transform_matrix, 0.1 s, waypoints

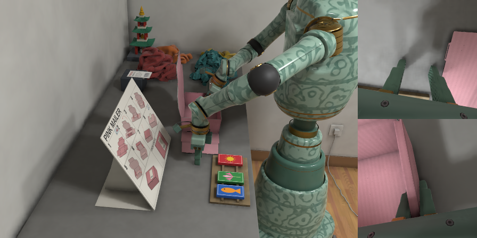R 457 -86 823, 51 3 -86, 6 -100 -1, 9. L 443 337 812, 0 0 -100, -6 -100 0, 40. Base. Camera 395 1504 1659, 9 -86 -50, -99 -12 2
right matrix: 0.861 0.057 0.506 0.457 0.046 -0.998 0.034 -0.086 0.507 -0.006 -0.862 0.823; gripper: 0.009
left matrix: 0.998 -0.063 0.001 0.443 -0.063 -0.998 0.003 0.337 0.001 -0.003 -1.000 0.812; gripper: 0.040
base: 0.000 0.000 0.000

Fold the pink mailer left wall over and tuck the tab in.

right matrix: 0.856 0.052 0.514 0.458 0.037 -0.999 0.040 -0.085 0.515 -0.015 -0.857 0.818; gripper: 0.005
left matrix: 0.998 -0.063 0.000 0.442 -0.063 -0.998 0.007 0.319 0.000 -0.007 -1.000 0.810
